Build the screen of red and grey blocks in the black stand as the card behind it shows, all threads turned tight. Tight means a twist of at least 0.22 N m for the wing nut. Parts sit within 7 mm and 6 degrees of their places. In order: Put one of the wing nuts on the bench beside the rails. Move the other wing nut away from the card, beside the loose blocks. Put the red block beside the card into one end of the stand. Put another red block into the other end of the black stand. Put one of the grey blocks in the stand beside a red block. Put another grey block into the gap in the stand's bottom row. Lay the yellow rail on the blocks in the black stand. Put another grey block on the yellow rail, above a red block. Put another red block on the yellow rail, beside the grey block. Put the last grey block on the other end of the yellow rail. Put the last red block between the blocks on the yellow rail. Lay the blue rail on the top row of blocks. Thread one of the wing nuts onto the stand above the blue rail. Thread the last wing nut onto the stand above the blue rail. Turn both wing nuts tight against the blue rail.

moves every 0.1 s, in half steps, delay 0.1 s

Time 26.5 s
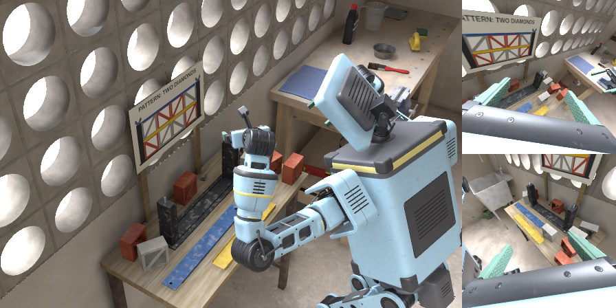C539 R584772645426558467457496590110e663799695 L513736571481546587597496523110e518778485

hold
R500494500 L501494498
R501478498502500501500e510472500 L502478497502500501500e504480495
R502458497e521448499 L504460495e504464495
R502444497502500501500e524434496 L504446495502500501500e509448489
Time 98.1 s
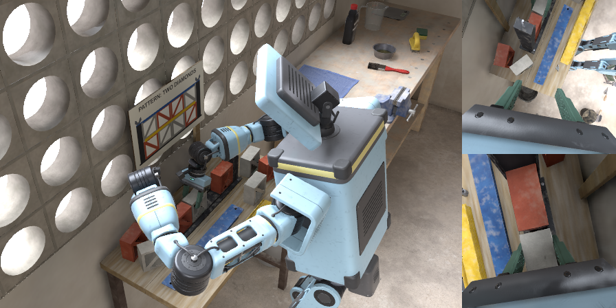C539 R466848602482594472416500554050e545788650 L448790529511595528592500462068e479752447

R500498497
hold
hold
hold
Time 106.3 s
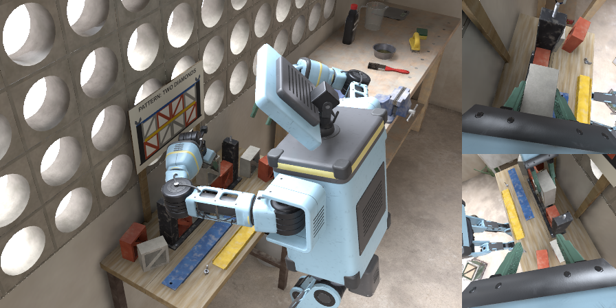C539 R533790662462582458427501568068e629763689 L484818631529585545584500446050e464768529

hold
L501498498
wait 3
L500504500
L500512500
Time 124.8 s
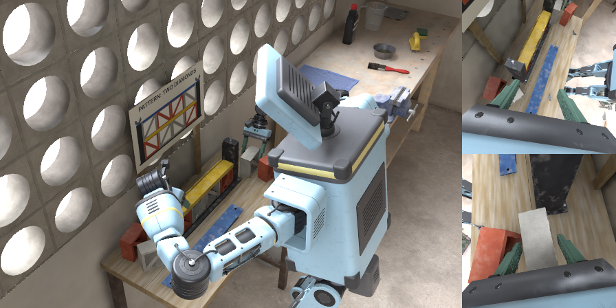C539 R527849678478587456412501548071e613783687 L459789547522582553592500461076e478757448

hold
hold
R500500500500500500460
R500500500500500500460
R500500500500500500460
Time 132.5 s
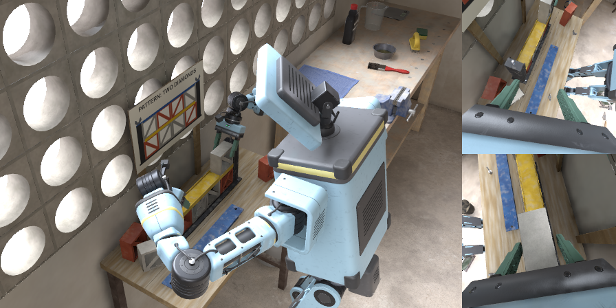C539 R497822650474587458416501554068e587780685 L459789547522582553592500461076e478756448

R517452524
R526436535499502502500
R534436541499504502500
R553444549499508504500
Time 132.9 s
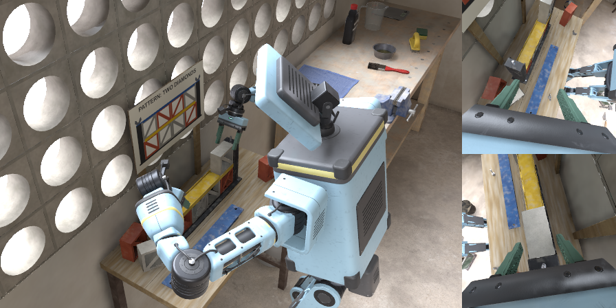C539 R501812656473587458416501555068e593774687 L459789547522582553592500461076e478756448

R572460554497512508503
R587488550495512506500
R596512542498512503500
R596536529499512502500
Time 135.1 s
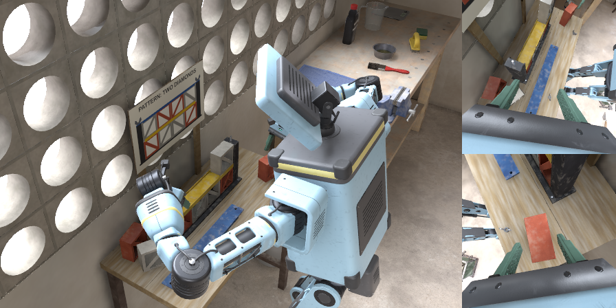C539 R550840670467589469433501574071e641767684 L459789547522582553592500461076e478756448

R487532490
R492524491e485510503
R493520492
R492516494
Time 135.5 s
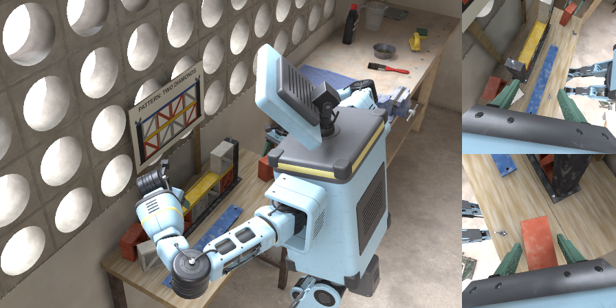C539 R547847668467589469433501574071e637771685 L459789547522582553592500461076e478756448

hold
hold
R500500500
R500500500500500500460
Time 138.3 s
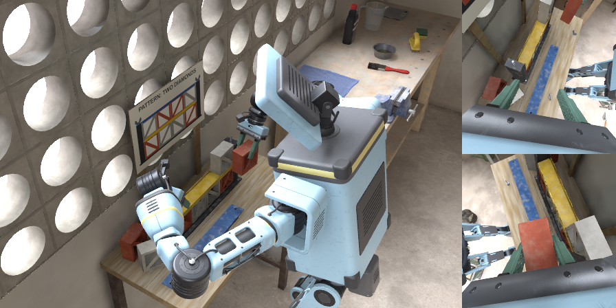C539 R512802623470589465423500564050e589774687 L459789547522582553592500461076e478756448

R417462448500494500500e395486466
R410478460500492500500e402490459
R404496476499490502500e419496457
R414530506500490500500e446510465
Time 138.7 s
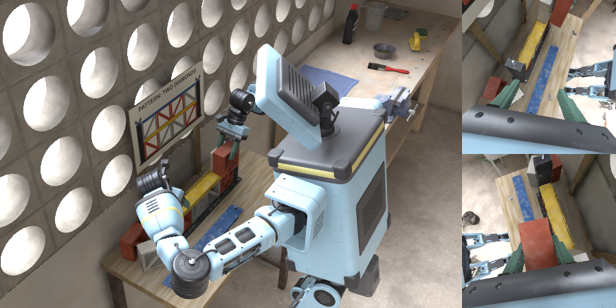C539 R493798614473589463420500559050e568772678 L459789547522582553592500461076e478756448

R427550532500492500500e468518475
R448568548500492500500
R466572550500494500500
R484560533
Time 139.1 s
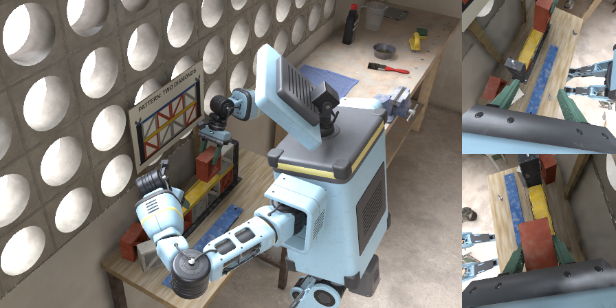C539 R481810621476589461416501555050e563775674 L459789547522582553592500461076e478756448

R496546515
R500526503
R502510501
R502500501
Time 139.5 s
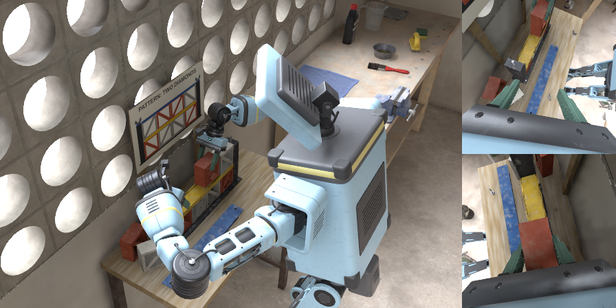C539 R480819624476589461416501554050e564780674 L459789547522582553592500461076e478756448

hold
hold
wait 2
R500504500
R500510503
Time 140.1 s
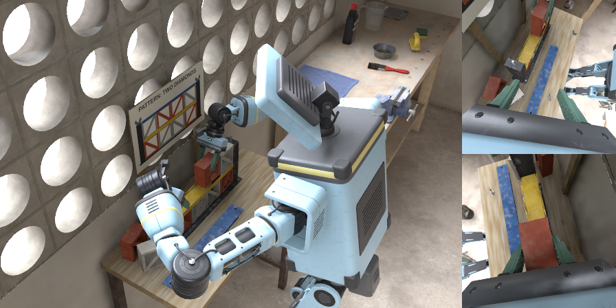C539 R480819624476589461416501554050e564780674 L459789547522582553592500462076e478756448

R502514504
R505510506
R508506509
R507502511
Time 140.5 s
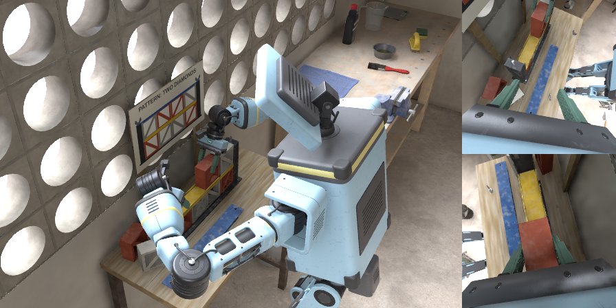C539 R480822625476589461416501554050e565782674 L459789547522582553592500461076e478756448

R504498508
hold
R502498501
hold
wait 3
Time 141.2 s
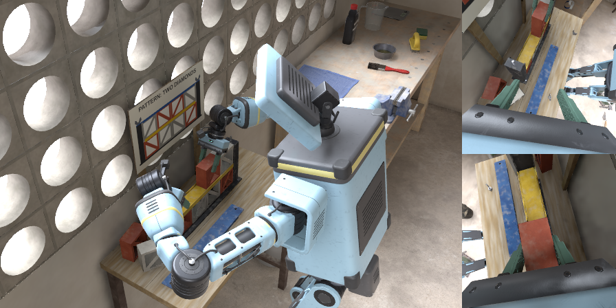C539 R481822626476589461416501554050e566782674 L459789547522582553592500461076e478756448

R500502500500500500518
hold
hold
hold
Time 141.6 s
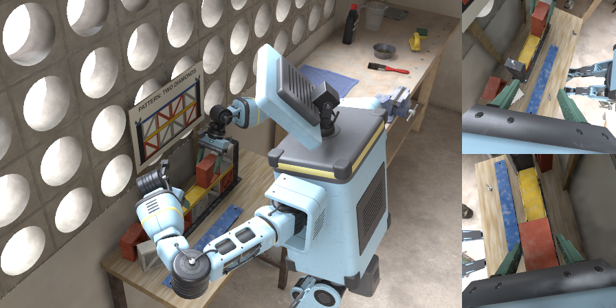C539 R481823626476589461416501554068e566782674 L459789547522582553592500461076e478756448

hold
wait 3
R507476511 L486522499496510502500
R514454521 L468548498493522502500
R518440529 L454566497491530505500
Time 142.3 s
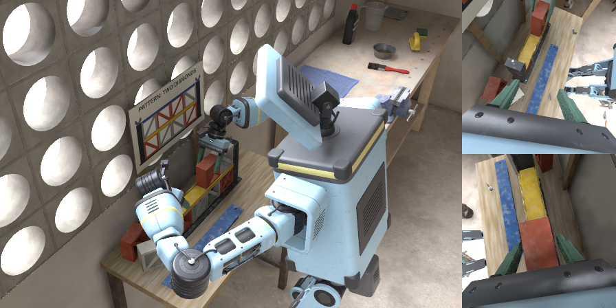C539 R482819628476589462416501555068e568780676 L457792547524583550590500457076e476757451

R524438531 L445576495489534507497
R539436538496504502500 L442578496489534507500
R558440545495508504500 L442578496490534510500e469516557
R572450551495508504500 L444578497490536510500e471514556
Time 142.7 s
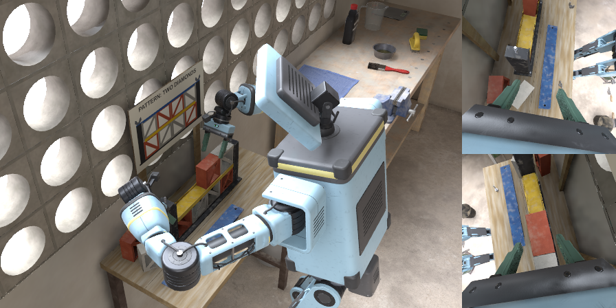C539 R489806635474588461417501556068e577774682 L445808546531587537577500436073e469762462

R577460550495508504500 L448576498491536511500
R580472550493508502500 L457582497491534511500
R583472550495508504500 L464578500493532512500
R586476549495506504500 L479568501494528511500
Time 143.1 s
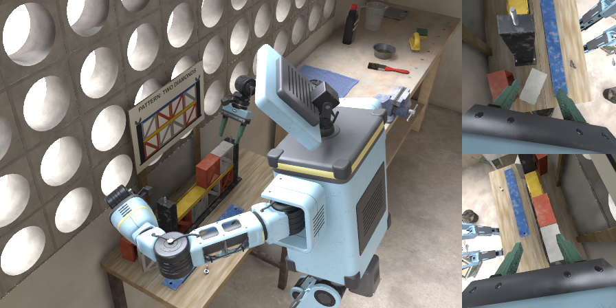C539 R506798646469586459421501562068e598772689 L435825546533592523557500418073e464767474

R586478549495506504500 L492550501495520509500
R584478548496508502500e606470504 L497526500496512505500
R580478547496508502500 L499512502
R562480538496506502500 L499504502
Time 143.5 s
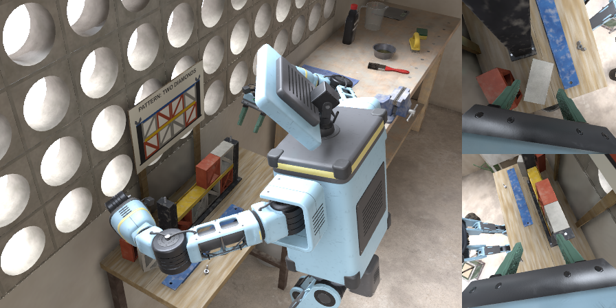C539 R524793657464583458425501566068e621766690 L433835546531594516546500411073e463769478

R542486525
R523492513499502502500
R509498507
R503500502
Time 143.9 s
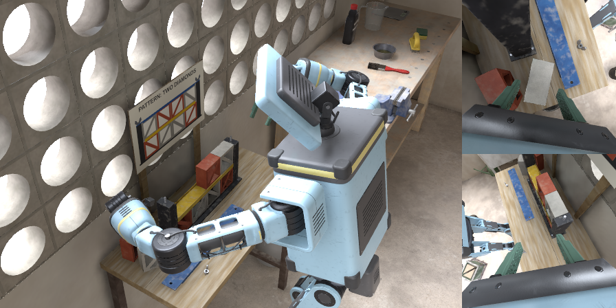C539 R533790662461582458427500568068e629764689 L433835546531594516546500411073e463769478

hold
hold
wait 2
L506516502
L512534504
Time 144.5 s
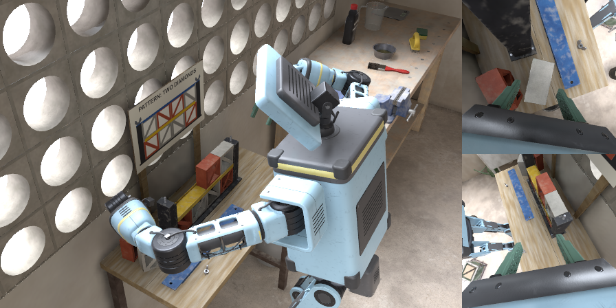C539 R533790662461582458427501568068e629764689 L433835546531594516546500411073e463769478

L515544507
L512540507
L511534506
L509526505
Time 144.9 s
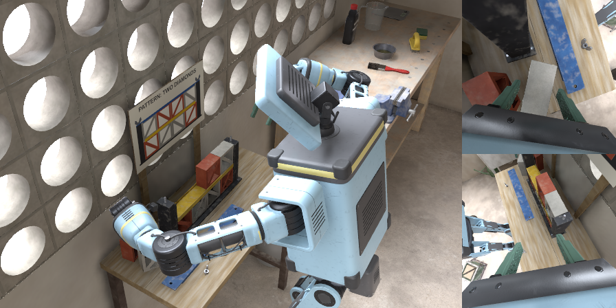C539 R533790662461582458427501568068e629764689 L436844548531594516546500411073e463773479

L506520505502500501500
L505516504
L504510501
hold
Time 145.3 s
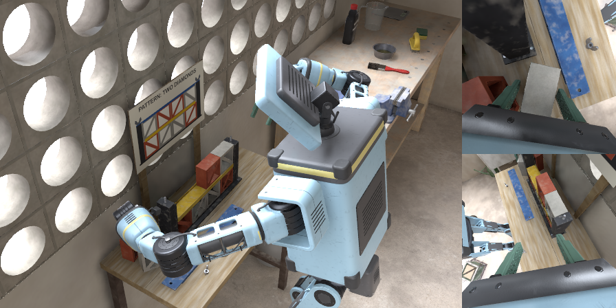C539 R533790662461582458427501568068e629764689 L437848549531594517546501411073e464775479

hold
L498500499500500500460
L500500500500500500460
L500500500500500500460
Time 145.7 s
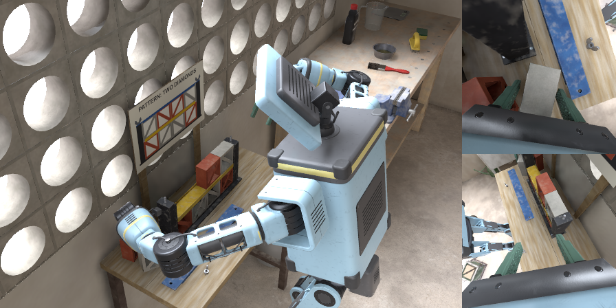C539 R533790662461582458427501568068e629764689 L437848548530594517546501411058e464775479

L500500500500500500460
L500500500500500500490
L500500500500500500490
L500500500500500500490
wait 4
L501474498
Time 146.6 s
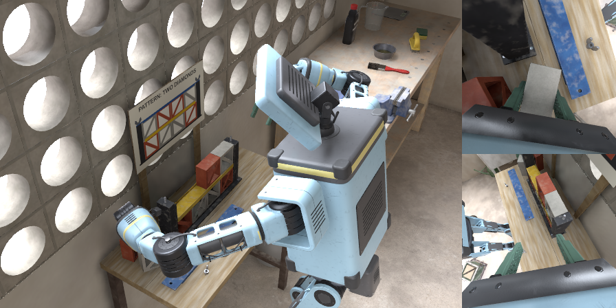C539 R533790662461582458427501568068e629764689 L437848549531594517546501411050e464775480

L509448495
L527424485502498494500
L548414474501496488500e512462449
L558408477503494487500e516462447
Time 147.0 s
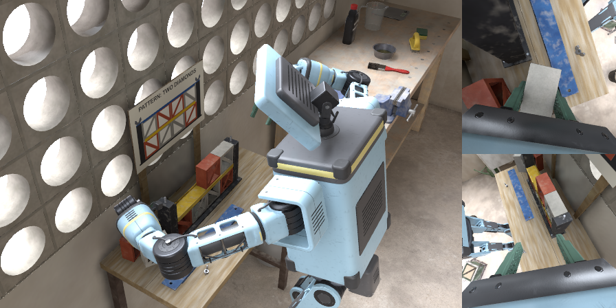C539 R533790662461582458427501568068e629764689 L443835545534592517547499412050e465769472

L560406488503492487500e514466455
L558408504503492487500e510472467
L555408517503492490500e505474481
L551406529503490492500e502474494
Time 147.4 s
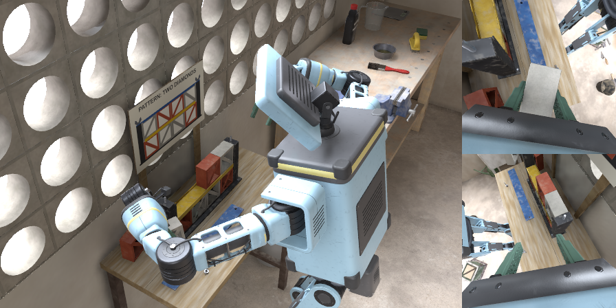C539 R533790662461582458427501568068e629764689 L455815545540589521552497415050e467763464

L548408540503490492500e496474505
L543414552502490494500
L540422562501488496500
L533424571501486498500
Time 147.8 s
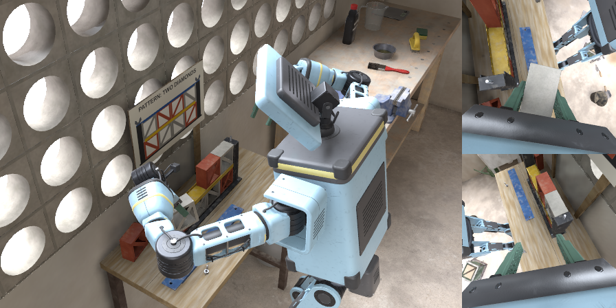C539 R533790662461582458427501568068e629764689 L465797555542587526559496419050e465758468

L529436581500484500500
L518454590499482502500
L508474597498478506500e481478576
L492510595495476509500e485486575
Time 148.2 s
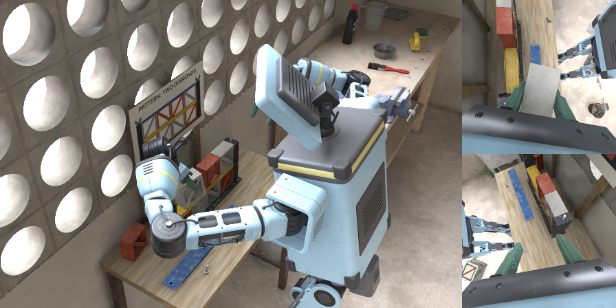C539 R533790662461582458427501568068e629764689 L469788571538588529568495427050e462754479

L478540584496476512500e489498570
L466570563494478511500e491516554
L461584543494480511500e495522542
L462590526493484509500e497528530
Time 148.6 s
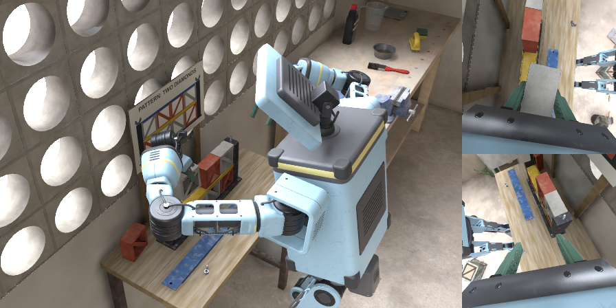C539 R533790662461582458427501568068e629764689 L464798588526592531580498439050e459754494

L468582515494488508500e498528522
L481568505496492505500e501526511
L492546501e503518502
L497526498e501510498
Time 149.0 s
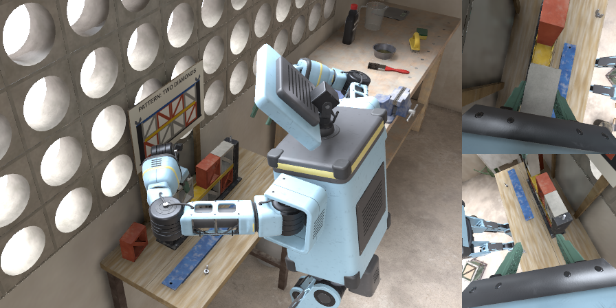C539 R533790662461582458427500568068e629764689 L459814592519594530584500446050e459760499

L500514497
hold
hold
hold
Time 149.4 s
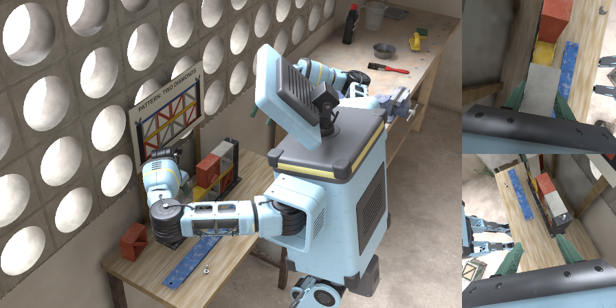C539 R533790662461582458427501568068e629764689 L459817592519594529584500446050e459761499

hold
hold
L501504498
L501510498
L498512496
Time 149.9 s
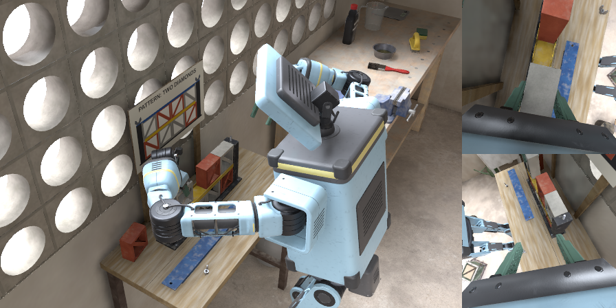C539 R533790662461582458427501568068e629764689 L459819591519594529584500446050e459762499

L495508494
L493504489
L494502488
L494500488
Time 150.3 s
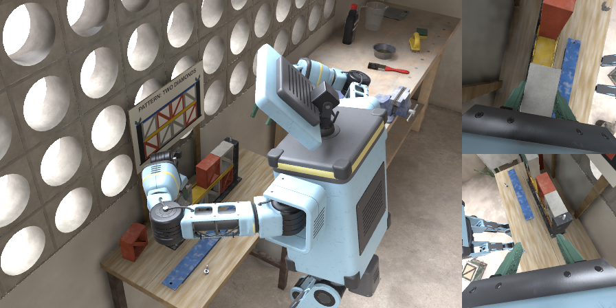C539 R533790662461582458427501568068e629764689 L457821590519594529584500446050e459763497

L495500491
L495498494
hold
hold
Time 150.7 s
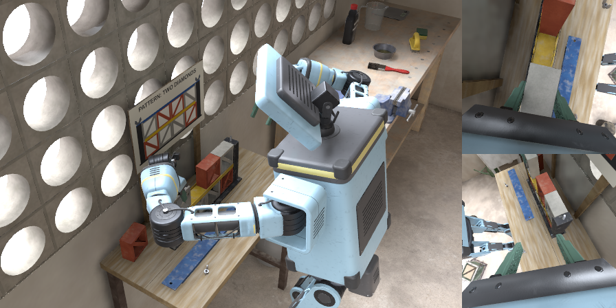C539 R533790662461582458427501568068e629764689 L457821588519594530584500446050e459763496

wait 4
L500500500500500500518
hold
hold
hold
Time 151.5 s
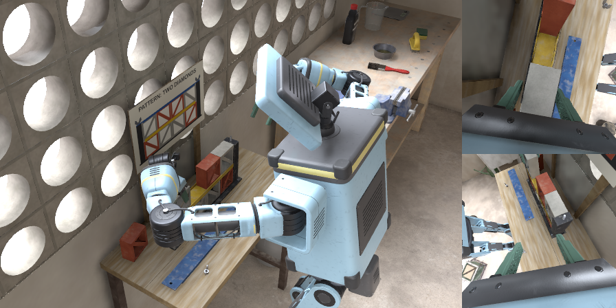C539 R533790662461582458427501568068e629764689 L456821588519594530584500446068e459763496

hold
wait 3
L496476492
L491448483
L484430478
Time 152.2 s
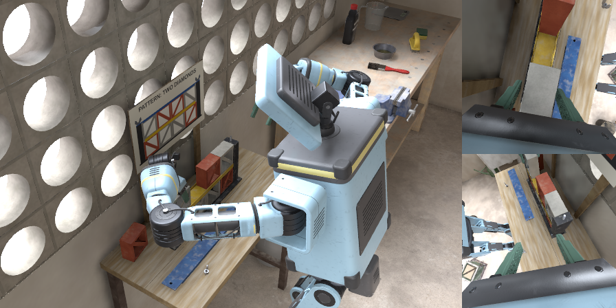C539 R533790662461582458427501568068e629764689 L456818587519594530584500446068e459761494

L479428471502498497500
L462438458508496493500
L444458441512494491503
L434492431513492490500
